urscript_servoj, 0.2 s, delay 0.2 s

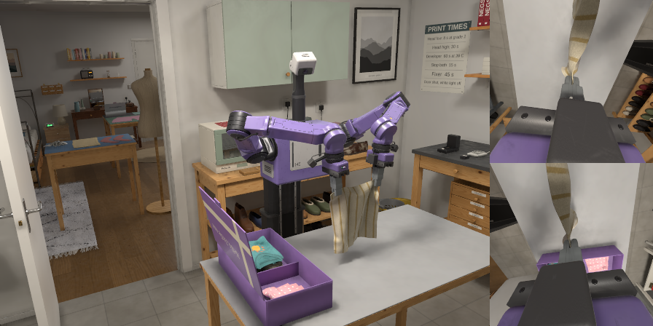R joints 132 36 59 103 -29 -89 -9, 476 -116 292, 0 11 -99, 100 0 0, 2. L joints 131 29 60 100 -27 -87 -8, 478 73 291, 0 -11 -99, -100 0 0, 2. Torso joints 811. Base. Camera 1524 -966 786, -87 40 -27, 43 90 -5
servoj([2.3071, 0.6281, 1.0213, 1.8037, -0.4975, -1.5569, -0.1628]) # right
rq_move(249) # right
servoj([2.2865, 0.5026, 1.0455, 1.7437, -0.4758, -1.5151, -0.1345]) # left
rq_move(250) # left
set_torso([0.811])
set_base([0.000, 0.000, 0.0000])

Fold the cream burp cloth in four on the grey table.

rq_move(239) # right
servoj([2.2858, 0.5017, 1.0458, 1.7421, -0.4731, -1.5170, -0.1349]) # left
rq_move(255) # left
set_base([0.000, 0.000, -0.0002])
